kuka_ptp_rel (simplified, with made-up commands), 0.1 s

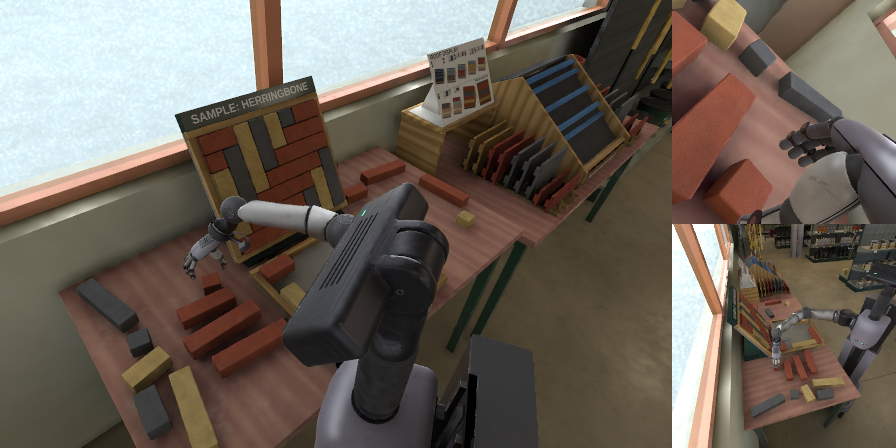R joints 85 66 91 71 -65 -58 -46, 564 -336 883, 0 0 -100, 74 67 0, 68, tips 13 -1 104, 18 80 105, 3 81 105, -11 81 102. Torso joints 718. Base. Camera 56 273 1720, 19 -73 -66, -95 -30 6

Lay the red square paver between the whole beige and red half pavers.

PTP_REL {A1 -0.88, A2 -0.17, A3 -0.29, A4 -0.38, A5 0.48, A6 0.95, A7 -0.82}
GRIP(59.1)
SET_thumb({thumb_x 0.1, thumb_y 1.7, thumb_z 0.1})
SET_index({index_x 0.0, index_y -1.9, index_z 0.0})
SET_middle({middle_x 0.0, middle_y -2.3, middle_z 0.0})
